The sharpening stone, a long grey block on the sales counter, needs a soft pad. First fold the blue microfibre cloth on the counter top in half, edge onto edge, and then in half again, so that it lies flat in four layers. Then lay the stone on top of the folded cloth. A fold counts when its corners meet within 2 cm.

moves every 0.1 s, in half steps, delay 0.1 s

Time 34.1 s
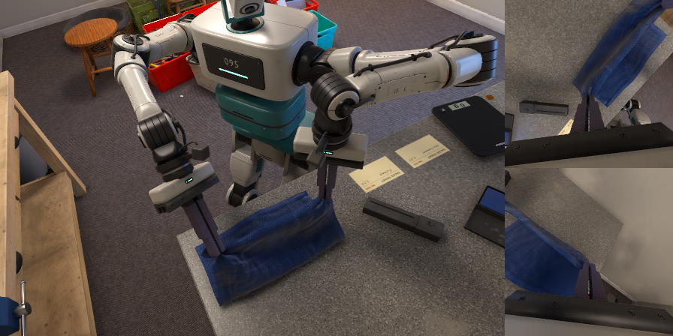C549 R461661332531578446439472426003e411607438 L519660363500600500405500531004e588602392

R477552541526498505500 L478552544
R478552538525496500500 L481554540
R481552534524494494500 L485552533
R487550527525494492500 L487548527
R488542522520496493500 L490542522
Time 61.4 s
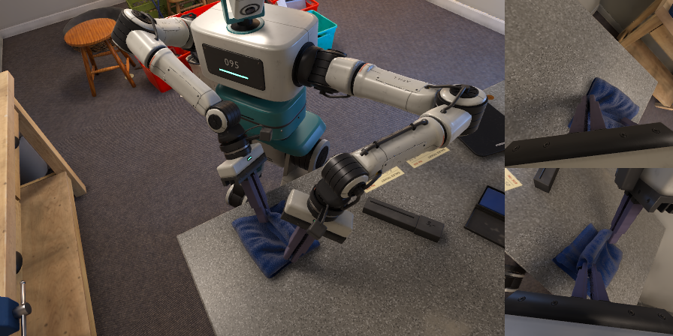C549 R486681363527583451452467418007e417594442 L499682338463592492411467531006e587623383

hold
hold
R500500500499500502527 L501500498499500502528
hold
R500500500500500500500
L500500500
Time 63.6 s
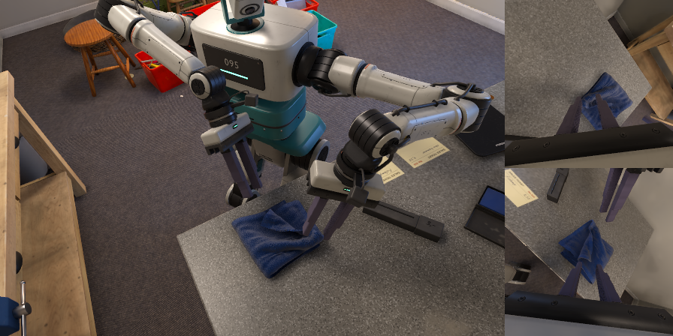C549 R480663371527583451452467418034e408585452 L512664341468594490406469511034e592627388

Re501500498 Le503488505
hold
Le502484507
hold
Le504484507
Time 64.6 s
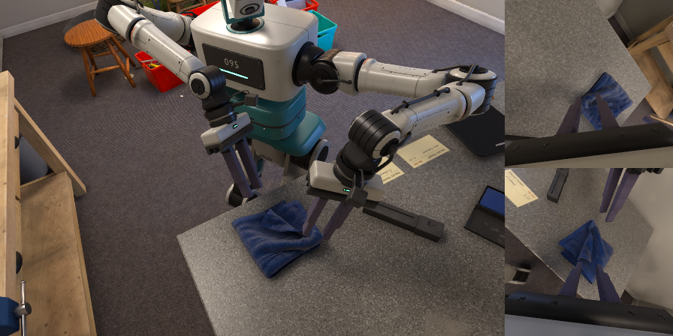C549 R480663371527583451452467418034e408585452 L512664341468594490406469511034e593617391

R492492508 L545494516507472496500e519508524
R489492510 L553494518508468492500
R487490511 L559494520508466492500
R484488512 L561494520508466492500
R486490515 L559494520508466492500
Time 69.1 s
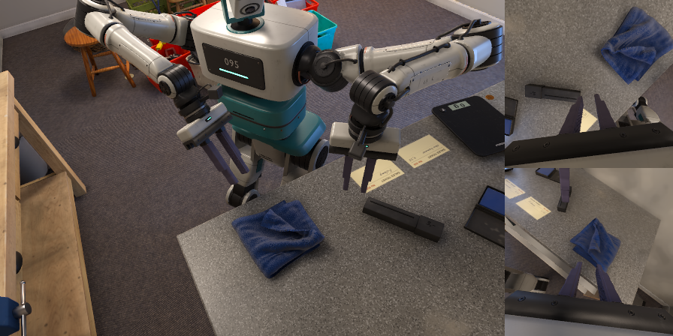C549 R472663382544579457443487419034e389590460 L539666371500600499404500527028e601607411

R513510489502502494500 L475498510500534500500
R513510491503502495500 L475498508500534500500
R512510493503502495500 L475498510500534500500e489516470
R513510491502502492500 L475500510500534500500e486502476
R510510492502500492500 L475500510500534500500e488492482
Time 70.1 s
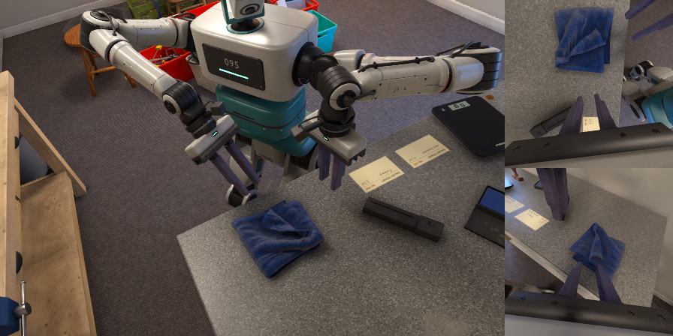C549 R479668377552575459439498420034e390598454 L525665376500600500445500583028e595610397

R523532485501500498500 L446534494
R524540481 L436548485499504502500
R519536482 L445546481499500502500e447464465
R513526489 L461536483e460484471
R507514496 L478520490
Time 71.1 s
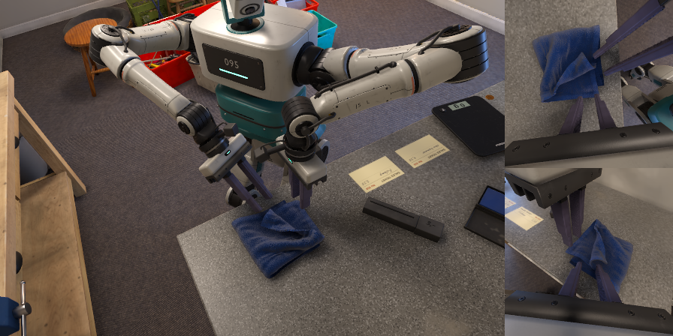C549 R485679372553574459439500421034e396603447 L508677372500600500454500589028e580595388

hold
R500498500
hold
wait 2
L498516499
L497532497
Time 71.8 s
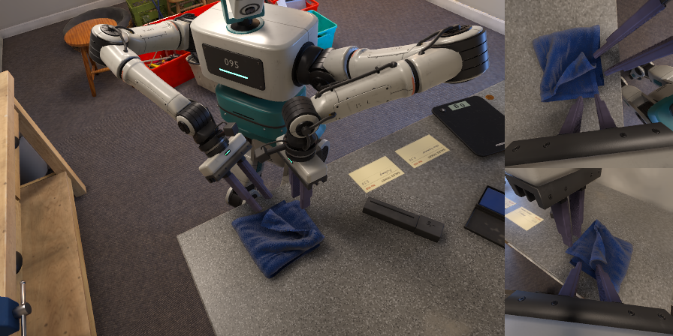C549 R485678372553574459439500421034e396603447 L508677372500600500454500589028e580595388

L497538497
L497538497
L498532499
L500524500
L500514500
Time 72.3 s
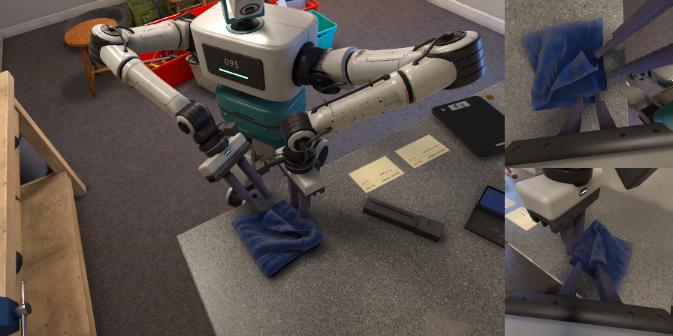C549 R485678372553574459439500421034e396603447 L507686372500600500454500589028e577596385

hold
hold
hold
R500500500
L500502500
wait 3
L500502500500500500490
L500502500500500500490
L500502500500500500490
hold
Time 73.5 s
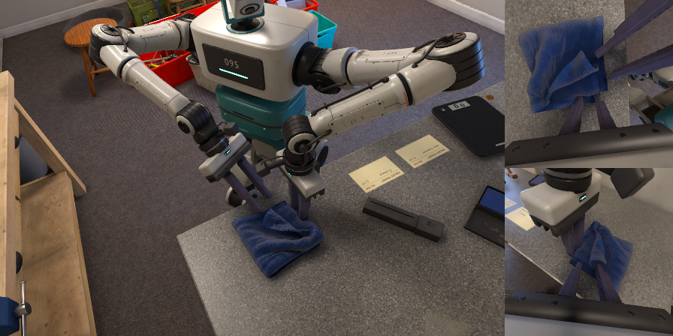C549 R485678373553574459439500421034e396603447 L507688372500600500454500589028e577596385

L500502500500500500491
L500502500500500500491
L500502500500500500491
hold
L501502498500500500495
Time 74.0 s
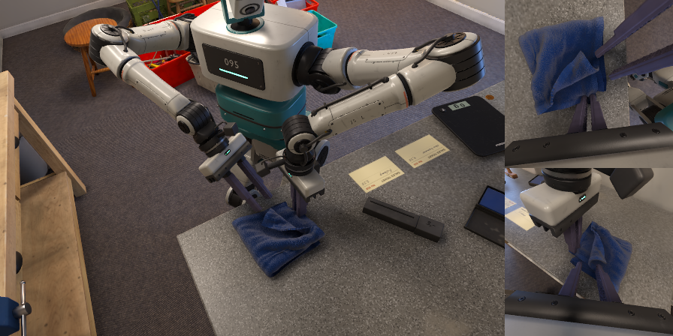C549 R485678373553574459439500421034e396603447 L507688372500600500454500589009e577596385

hold
hold
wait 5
R502508499 L502494499503500513500
R505514497 L502488499505500526500
R509514496 L502490501505500528500
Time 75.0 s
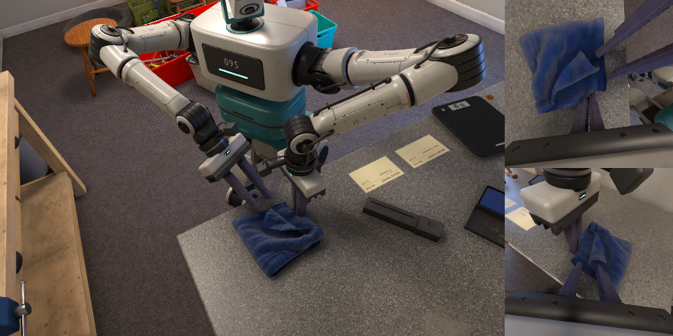C549 R485679372553574459439500421034e397603447 L507687371496600500454498589004e581600386

R505510495 L492492506505502522500e549630511
R503508497e503504497 L490492506504502518500e524654504
R508506492e510504492 L502496499503500511500e512620509
R518504486e518504488 L509498496501498504500
R522496487 L504498499
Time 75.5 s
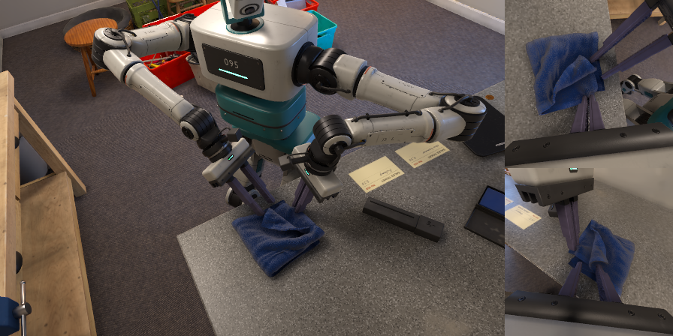C549 R487682371553574459439500421034e399605445 L506685372475597505457485589004e594637390

R523488492
R521484497
R517482505
R511488507
hold
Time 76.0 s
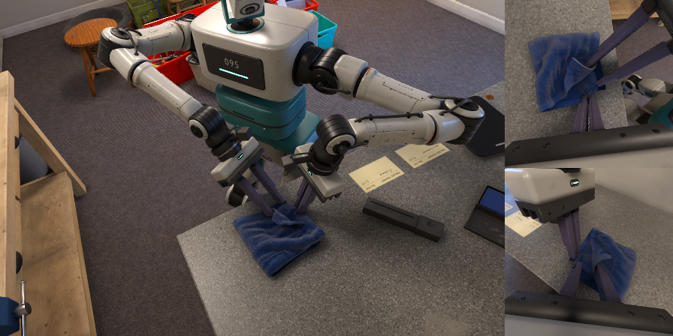C549 R493679369553574459439500421034e403603443 L507685372475597504456485589004e594638390

hold
R500500500 L500500500502500501500
hold
hold
L500500500499500502500
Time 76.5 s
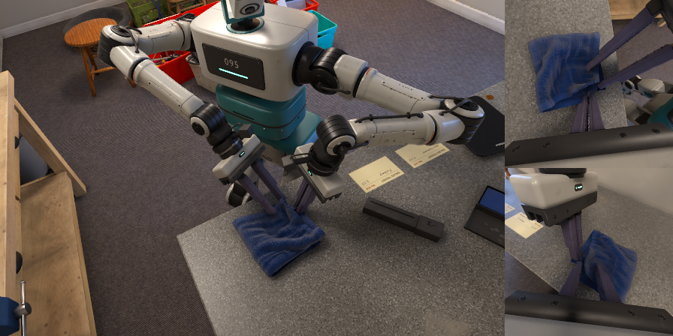C549 R493678370553574459439500421034e404602443 L507685372475597505456484589004e594638390

R505500497 L500498500504500507500
R512500493 L500498500509500513500e504550516
R515500491 L500498500510502515500
R510500492 L500496500509502513500
R507500498 L499498502506500508500
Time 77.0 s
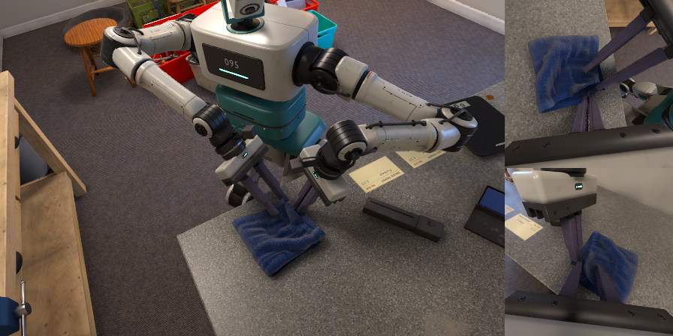C549 R495678369553574459439500421034e405603442 L507684372468594509458478588004e594648393

hold
L500500500
R498500499500500500466
hold
hold
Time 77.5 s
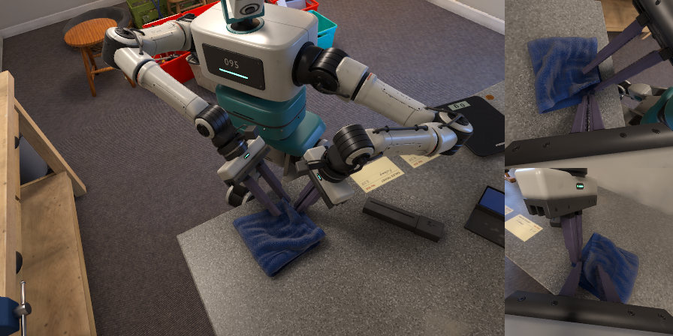C549 R496678368553574459439500421034e406603442 L507684372463592512460473587004e594651394

hold
hold
hold
hold
hold
R491484496 L494484498
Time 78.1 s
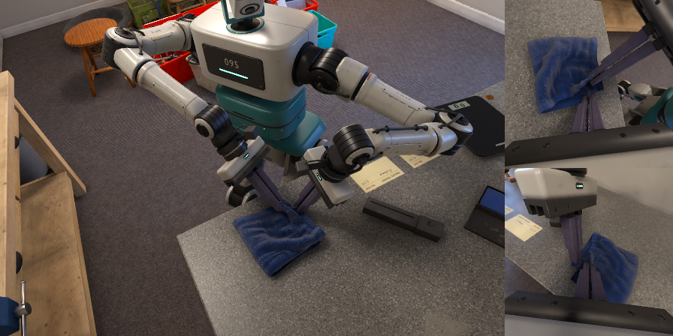C549 R496678368553574459439500421002e406603442 L507684372463592512460473587004e594651394

R482468491 L489468495
R474458489 L486458492
R470452488 L482452491
R466452487 L476450489
R462454486 L472450488
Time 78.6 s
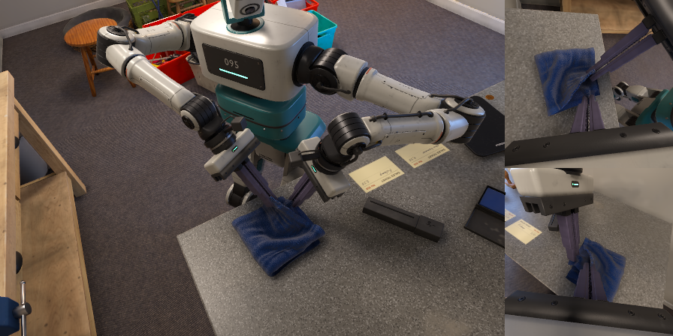C549 R490668366553574459439500421002e402603444 L503674370464592512459473587004e594637390

R459460483 L469450485
R454466479 L465454484
R452474479 L460456481
R452478479 L456458480
R450484477 L454464479
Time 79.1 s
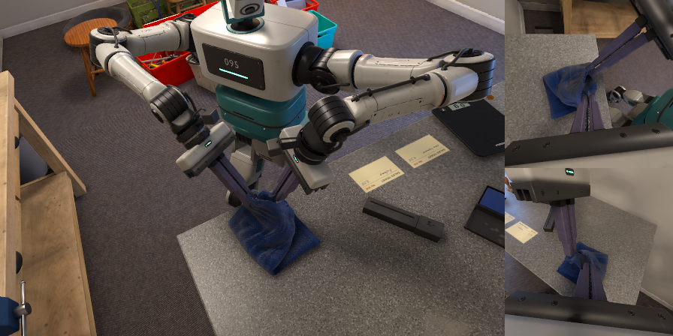C549 R479659361553574459439500421002e396604447 L495662366464592512459473587004e587607388

R450490477 L452470479
R448498476 L450478477499500502500
R448504476 L447484474
R450510478 L447490474
R454514479 L448496476
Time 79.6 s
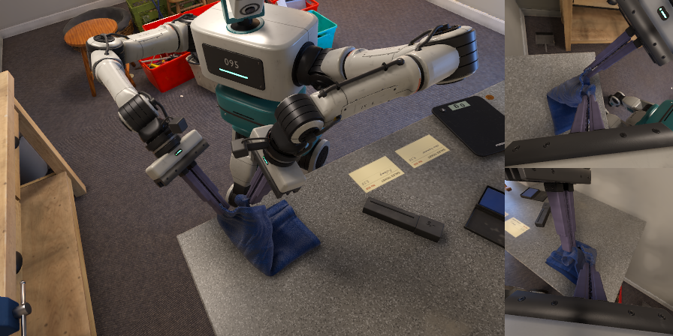C549 R463657354553574459439500420002e392609447 L479654359464592512460473587004e573592384

R461516482 L456502480
R467516483 L463510482
R474516487 L471516486
R480514491 L476516488
R487510494 L487510493
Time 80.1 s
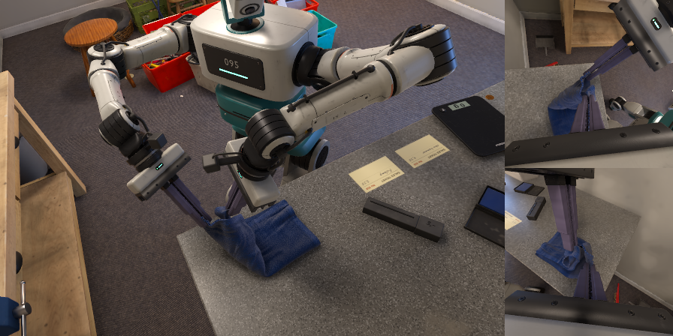C549 R454661350553574459439500421002e390614447 L468656354463592512460473587004e561588380

hold
L500500500
hold
hold
hold
hold
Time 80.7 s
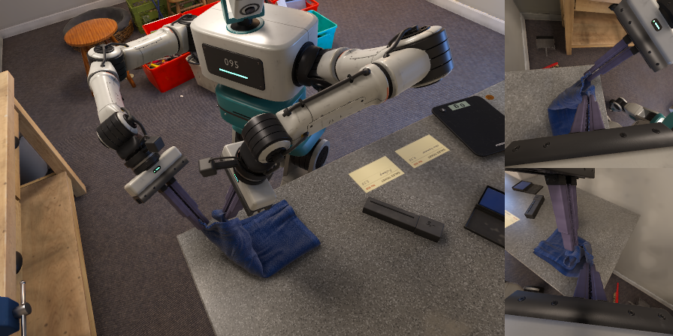C549 R452662349553574459439500421002e390615447 L467657353463592512460473587004e559588379

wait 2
R513498512 L514498508
R529496524 L529496516
R539494531e495474511 L538494520
R545494535 L544494522
R547494533 L547496519
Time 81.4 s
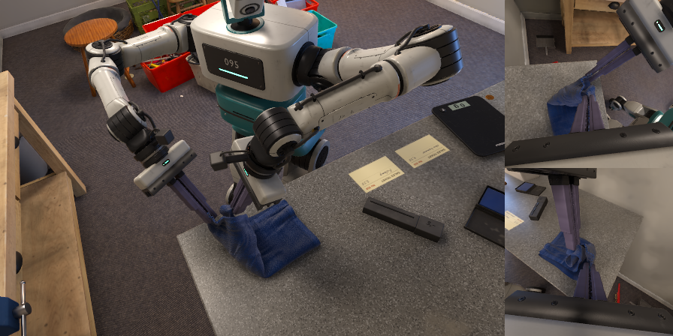C549 R458662354553574459439499421002e389612449 L472656356463592512460473587004e565589381

R548496529 L550496515
R552498524 L549498509
R555498521501500498500 L550500505501502498500
R556500517 L552500499500506494500
R555498512497502497500 L551502495499508487500
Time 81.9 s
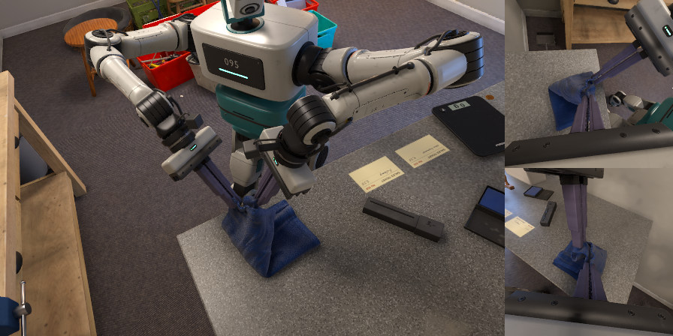C549 R472661361553574459439500421002e391606449 L486656359463592512460473588004e578596386

R556500507495506495500 L551502489499512481500
R555500502496506493500 L551502487499516479500
R557500496496504493500 L548502482498514483500
R554500492497504495500 L544502476499510489500
R551500489 L538502473
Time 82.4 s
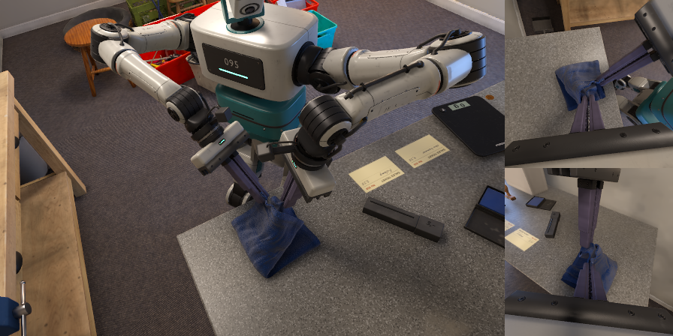C549 R488661363555570455436500423002e399602446 L500656356478597514467479592004e579596386

R547500488 L536502472499502498500
R541500486 L531502475
R532500488 L524500479
R519500492 L513500489
L503500497
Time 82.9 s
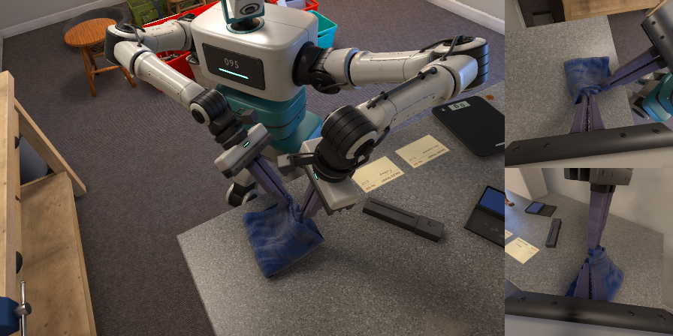C549 R499661360555570454435501424002e409601441 L509657350481597514468480593004e581599386

hold
hold
hold
hold
hold
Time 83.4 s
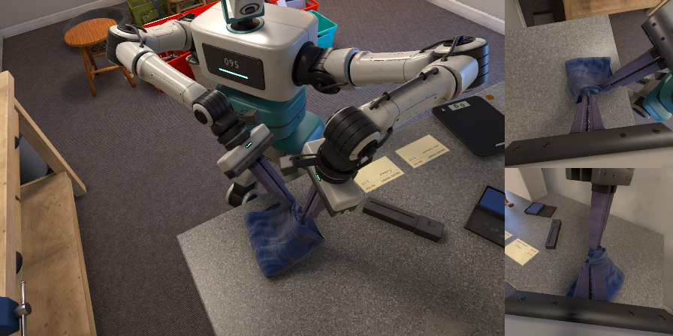C549 R501661359555570454435501424002e409602441 L510656349481597514468481593004e581599386

hold
hold
hold
hold
hold
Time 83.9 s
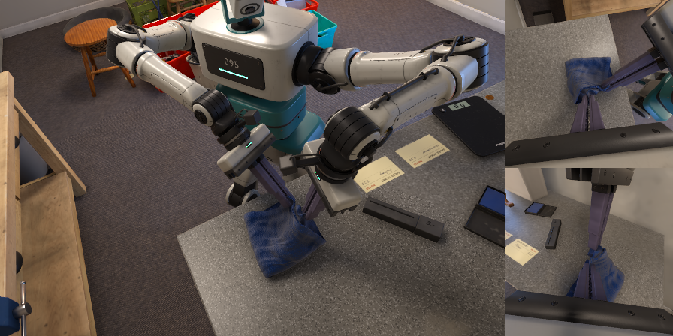C549 R501661359555570454435501424002e409602441 L510656349481597514468481593004e581599386

hold
hold
hold
hold
hold
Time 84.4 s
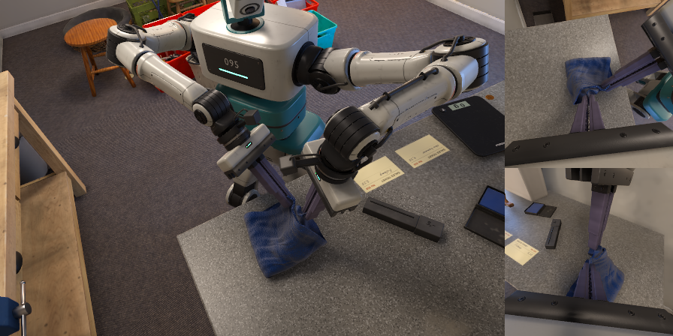C549 R501661359555570454435501424002e409602441 L510656349481597514468481593004e581599386

R494512500 L495516503
R485526500 L490534506
R475532500499500502500 L483540508
R467530501503498505500 L479538511
R460522502506494508500 L472532513
